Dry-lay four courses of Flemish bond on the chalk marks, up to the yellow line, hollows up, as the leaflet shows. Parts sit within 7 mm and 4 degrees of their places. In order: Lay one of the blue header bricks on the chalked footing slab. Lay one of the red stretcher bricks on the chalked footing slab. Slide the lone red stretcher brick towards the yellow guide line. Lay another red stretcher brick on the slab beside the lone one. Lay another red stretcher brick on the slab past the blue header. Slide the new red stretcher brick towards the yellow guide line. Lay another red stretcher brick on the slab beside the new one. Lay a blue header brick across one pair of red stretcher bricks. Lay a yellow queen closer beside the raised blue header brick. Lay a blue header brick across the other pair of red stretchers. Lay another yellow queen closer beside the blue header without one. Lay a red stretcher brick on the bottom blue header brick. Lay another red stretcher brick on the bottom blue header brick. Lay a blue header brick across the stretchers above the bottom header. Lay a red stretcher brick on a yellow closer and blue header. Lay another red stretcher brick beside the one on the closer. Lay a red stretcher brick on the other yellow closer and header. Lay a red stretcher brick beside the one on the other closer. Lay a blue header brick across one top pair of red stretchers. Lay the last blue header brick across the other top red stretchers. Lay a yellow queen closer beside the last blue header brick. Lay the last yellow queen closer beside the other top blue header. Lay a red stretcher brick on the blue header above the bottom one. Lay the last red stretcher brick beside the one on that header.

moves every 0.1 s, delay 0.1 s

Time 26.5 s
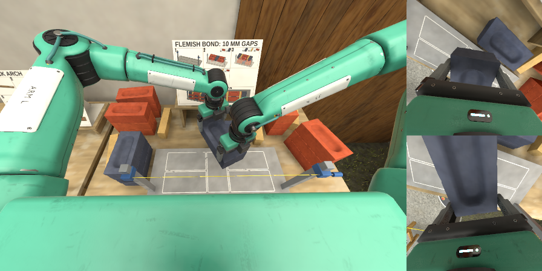C556 R526619307500600499591501541103e606518315 L508619344499600501590501543102e420540333 E499556

R489519487499517499500 L511520495500517500500
R488523486500518499500 L512523492500518500500
R489528483500517499500 L512528488501517500500e518519503
R490530482500514499500 L510529485500515500500e515516502
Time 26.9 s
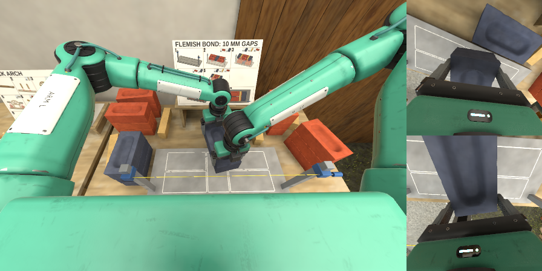C556 R521630302500600499599500516103e596528323 L513631342499600500599501517102e426549334 E499556

R492526485499511499500e483526512 L507526486500511501500
R495520489499507500500e489520507 L505520490500508501500
R497511494500504499500 L503510494
R498506495500502499500 L501505495500503500500
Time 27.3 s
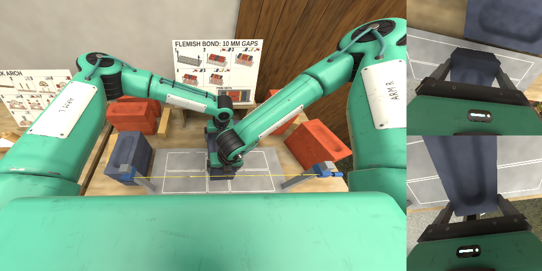C556 R518642297500600499600500501103e590538328 L516643338499600500600501503102e431554335 E499556

hold
R499497498 L499496498
hold
hold
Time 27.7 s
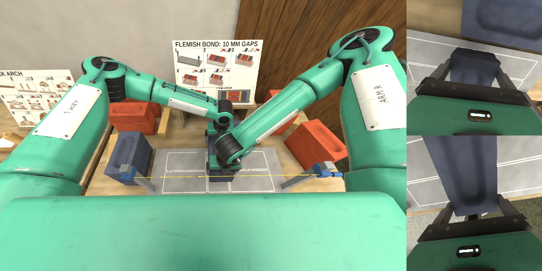C556 R518643296500600499600500500103e589539328 L516644338499600500600501501102e431555335 E499556

R500504498 L499503498
R500512498 L499512498500500500500
R500524498 L499523498
R499529499501500500500e507542500 L499529498
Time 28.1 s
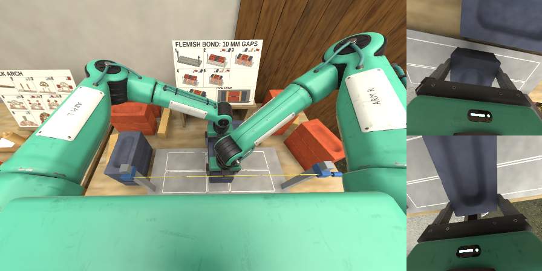C556 R518648296500600499600500500103e589542329 L516649338499600500600501502102e431557335 E499556

R500528496e508544499 L499528495e503513498
R500521492e507537497 L500521491500500500500e505516498
R500512486e507531496 L500511485e503512498
R499507481e504526496 L499507481e502509499
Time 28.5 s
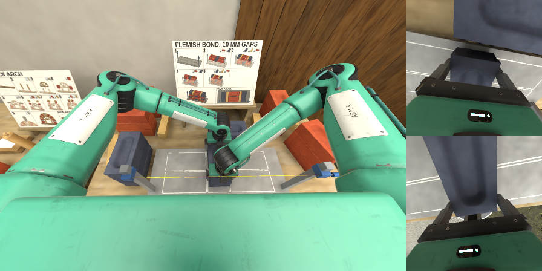C556 R518661293500600500600500500103e591562328 L516662335499600501600501502102e434566334 E499556

R499504487e500514498 L499504486e502504499
R499509493500500500510e498509499 L499508492499500500510
R500506498500500500503e500502500 L499504498500500500503
L499502499
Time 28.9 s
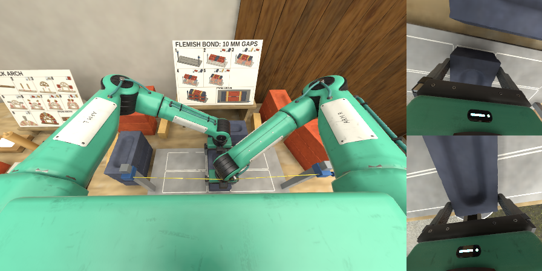C556 R518664291500600500600500500106e591567328 L516665332499600501600501502105e435568334 E499556

hold
hold
hold
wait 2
R499483513 L499482513
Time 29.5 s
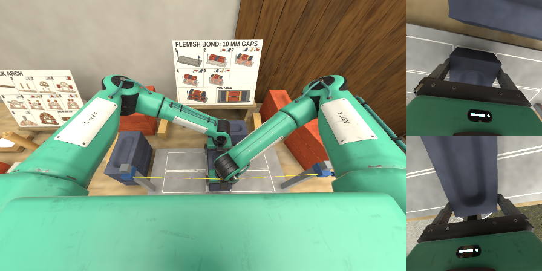C556 R518664291500600500600500500106e591567328 L516665332499600501600501502105e435568334 E499556

R499466526500500500505 L498466526500500500505
R497457528500497500500e510454500 L492457528500497500500
R494458522500492500500e504456500 L484458522500493500500e490486502
R491459522500487500500e500459499 L474459520500488500500e471474500
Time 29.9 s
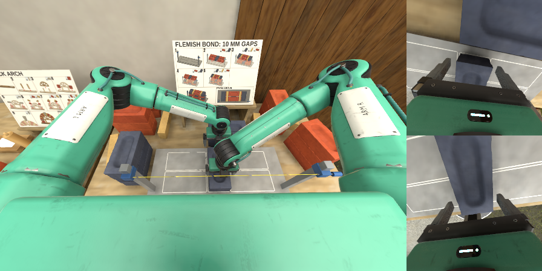C556 R517652300500600500600500503106e594556328 L514652341499600501600501504110e431562335 E499556

R489463524500484500500e500463498 L466462520500484499500e466473498
R487467527500482500500 L463466522500481499500
R487473528500481500500 L462472521500480500500
R487475530500480500500 L462474522500480500500
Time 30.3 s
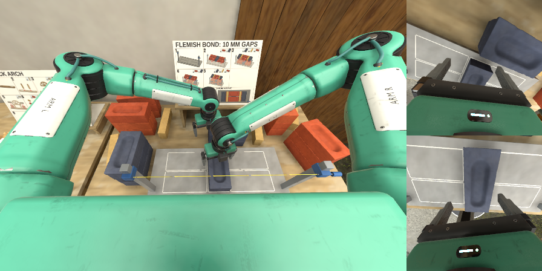C556 R513637311500600499596500527110e594540327 L501638350500600500596500528110e418552334 E499556

R488477531501480500500 L463476521500481500500
R488478532501480500500 L464477519500481501500e473486491
R487478533500481500500 L464477519500480501500e476486491
R486478533500481500500 L465477518500480500500e476487490
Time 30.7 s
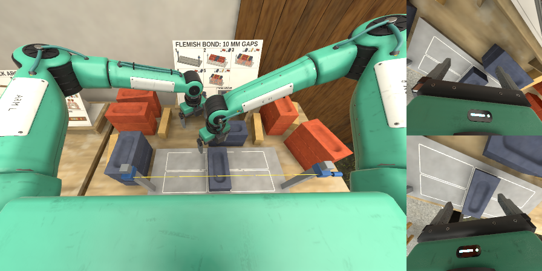C556 R508627326500600499583501556110e592532326 L484626360499600501582500557110e402544329 E499556

R486478534501480500500 L465477517500481500500
R486479534501481500500 L467478516500482500500
R486480532500483500500 L470479515500483500500
R489484526500486500500 L476483512500486501500
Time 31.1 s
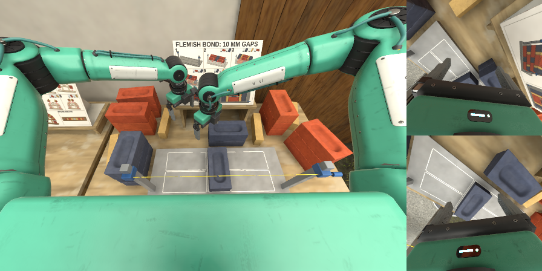C556 R503619339500600500567500574110e590530327 L472619367500600500567500575110e394541326 E499556

R491488520500489500500 L482486508500489501500
R495492513500493500500 L489491504500493500500
R497494508501495500500 L493494502500496500500
L497497500
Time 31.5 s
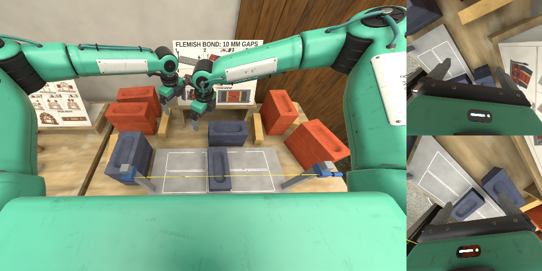C556 R500615347500600499555501583110e586530328 L465614370500600500555500584110e388538323 E499556

L500498499500499500500
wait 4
L501499499
hold
hold
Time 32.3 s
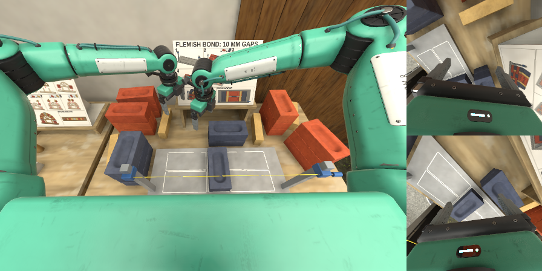C556 R500615348500600500555500584110e586530328 L465613370500600500554500584110e388538323 E499556

hold
B503502504
B511506514
B523511528
B534517542
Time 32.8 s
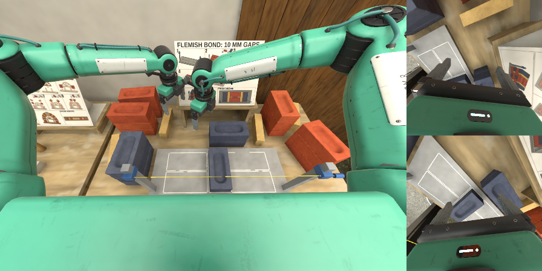C556 R499614348500600500555500584110e582530332 L465613371499600500554500584110e385539325 E499556

L497502503 B541521551
B545524556
L499498497500500500500 B544523556
B539521550
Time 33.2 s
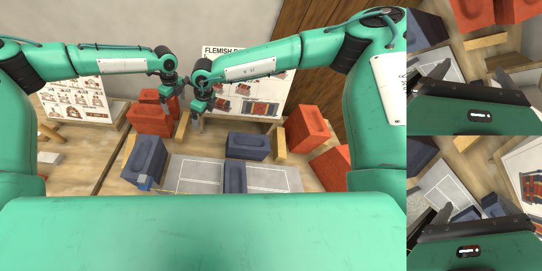C556 R500615347500600499555501584110e583530331 L465614370500600500554501584110e386538322 E499556

B532517542
B521511527
B510505513
hold
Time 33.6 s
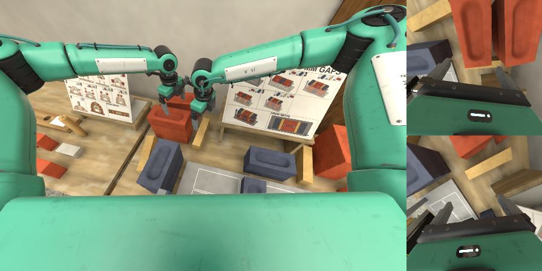C556 R500615347501600499555500584110e587530327 L466614370500600500554500584110e389538322 E499556

hold
hold
L498501502
Le503498501
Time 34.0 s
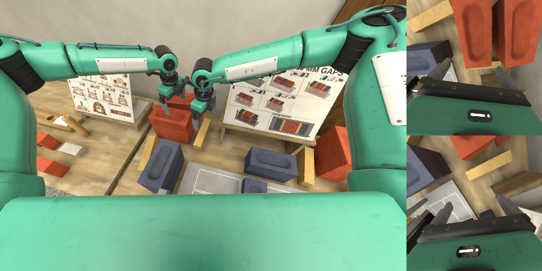C556 R499614348500600500555500584110e585530328 L465613370499600500554500584110e388538323 E499556

hold
hold
hold
hold
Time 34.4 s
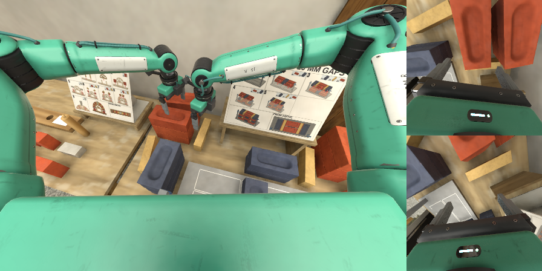C556 R500614347500600500555500584110e586530328 L465613370500600500554500584110e389537323 E499556

hold
R499500507500498500500 L498500505500498500500
R497501515500496500500 L494501511500496500500
R494502528500494500500 L490502520500494500500
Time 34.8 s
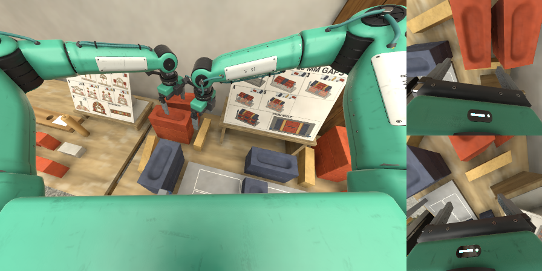C556 R499614350500600500553500585110e585531329 L465613372500600500553500585110e389537323 E499556

R492504538500492500500 L486504528500492500500
R490504545500490500500 L484504533500490500500
R490505548500490500500 L483505534501489500500e511507507
R489504549501489500500 L484504534501489500500e513505507
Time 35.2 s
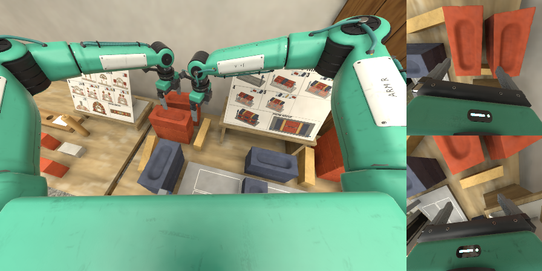C556 R497616364501600499544501590110e580535330 L459615382500600499544501590110e391540324 E499556

R489504549501489501500 L484504535501490501500
R489505548501489501500 L484504534501490501500
R489505549501490500500 L485505534501489500500
R490504543501491500500 L486504530500490500500
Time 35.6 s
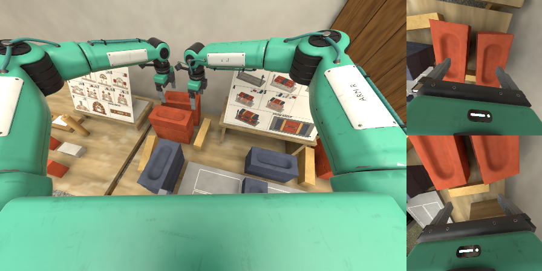C556 R492619387500600499528501596110e563544334 L452617399499600499527501596110e397544327 E499556

R491503537501492500500 L488503525500492500500
R494502527501494500500 L492502518501494501500
R496501518501496500500 L495501512501496501500
R498500511501497500500 L498500507
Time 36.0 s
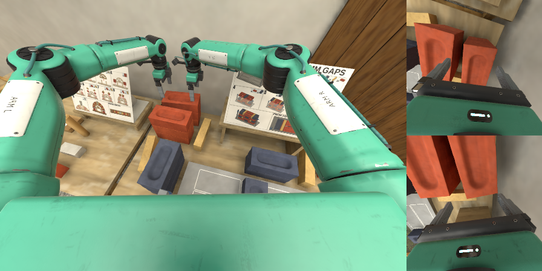C556 R489620401500600498518502598110e550550333 L448619409499600499517501599110e403547329 E499556

R499500507501498500500 L499499504501498500500e509501503
L499499502
hold
hold
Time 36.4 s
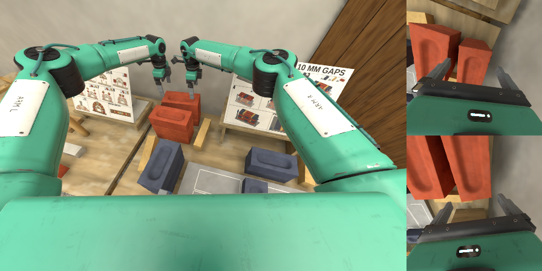C556 R488621404500600499516501599110e546551333 L447619411500600500514500599110e404547330 E499556

hold
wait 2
R502498498
hold
hold
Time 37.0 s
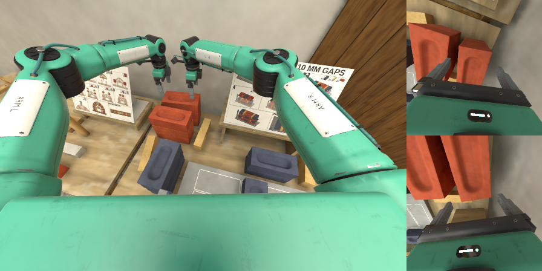C556 R488620404500600499516501599110e547551333 L447619411500600500514500599110e404547330 E499556

hold
R501507499 L501506499
R501516499 L502515499
R501527499 L502527499
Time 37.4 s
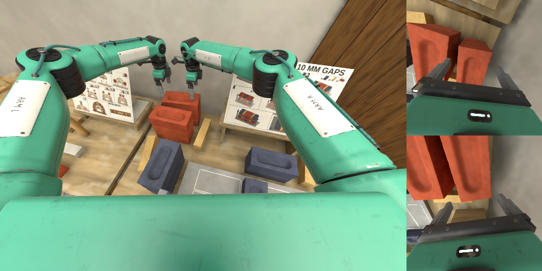C556 R488624405500600499516501599110e546553333 L447622411500600500514500599110e405549330 E499556

R502534499 L501533500
R501533498 L501533499
R502526498 L501525498
R501517498 L501517498e509510502
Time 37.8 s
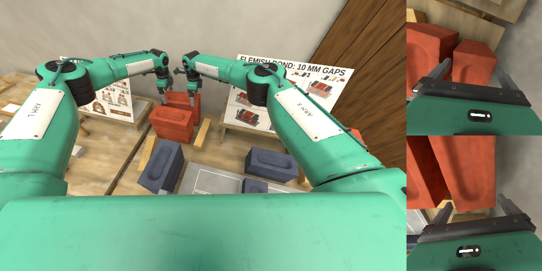C556 R488636404500600499516501599110e544559332 L447635411500600499514501599110e407555330 E499556

R501511498 L501511498
R501504498 L501504499
hold
hold
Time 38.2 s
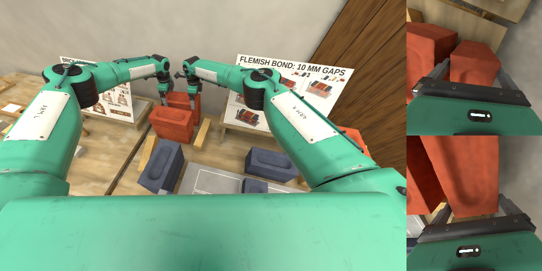C556 R488640405500600499516501599110e543563332 L447639411499600500514500599110e408558331 E499556

R501499498500500501460 L501498499500500500460
R501499498500500501460 L501498499500500500460
R501499498500500500460 L501499499500500500460
R501499498500500500490 L501499498500500500490
R501499498500500500490 L501499498500500500490
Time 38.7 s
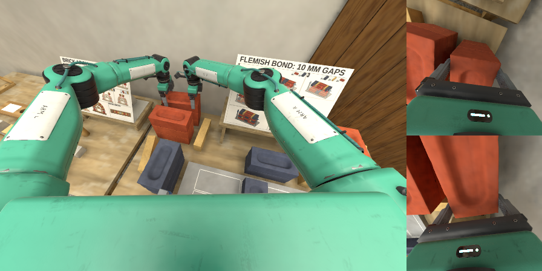C556 R488640405500600499516501599103e543563332 L447639412499600500514500599102e408558331 E499556

R501499498500500500490 L501499498500500500490
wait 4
R502490498 L501490499
R503479498 L502479499
R507460495500501501500 L506460498500502500500
R511446489501502501500 L512446493501503500500
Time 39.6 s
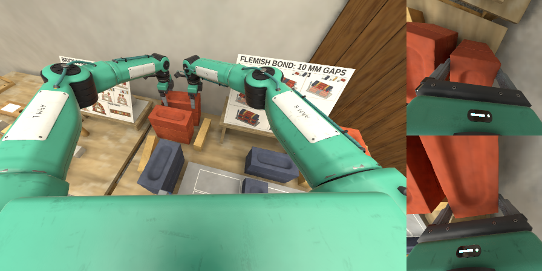C556 R489637403500600498516502599103e547558331 L447635410500600499515501599102e407554329 E499556

R515442476501503501500e537460504 L516442481501503500500e492470497
R516450463 L517450468500503500500e485470493
R514465452500502501500 L515465456e478477490
R512478446 L512479449500501499500e473483487
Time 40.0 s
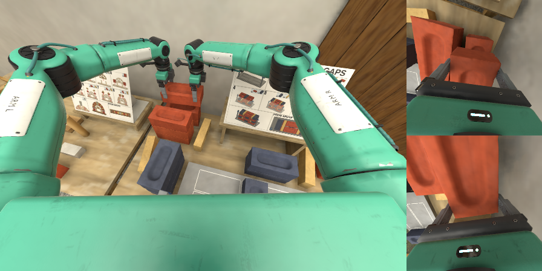C556 R493619396500600499520501598103e560545333 L452618404499600500519501598102e401544328 E499556

R510486443 L510486445500501499500e473486486
R509490441500500500500 L509490443e475490486
R510492441 L509492442e478493487
R510493441 L509493442e481494488
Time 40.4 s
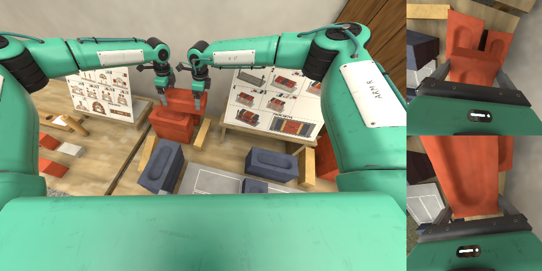C556 R497614371500600500522500598103e580535330 L457613380499600500520500598102e386537320 E499556

R509494446 L508494447e486493490
R508496452 L507495454e489496492
R506496464 L505495465e494497495
R505497473 L504496475e496499497
